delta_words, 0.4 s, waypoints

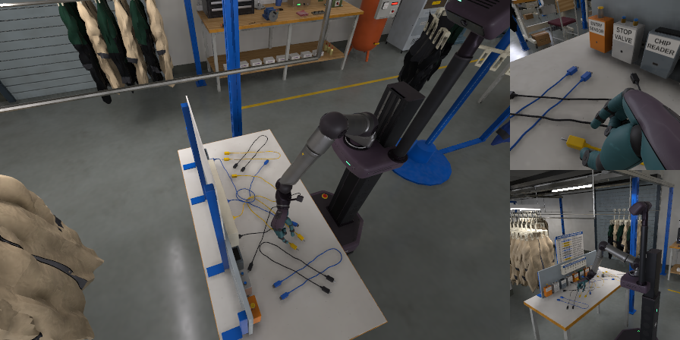R 169 1036 484, 45 79 -41, -68 0 -74, 17, tips 15 24 124, 15 69 126, 7 44 74, -10 40 66, -21 39 59. Base. Camera 1087, 1 76 65, 100 -1 0

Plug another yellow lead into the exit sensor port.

R right 16 down 35 near 16 ccw 1 close 1t500500500i500500500m500499500r500500500l500500500 B500500500
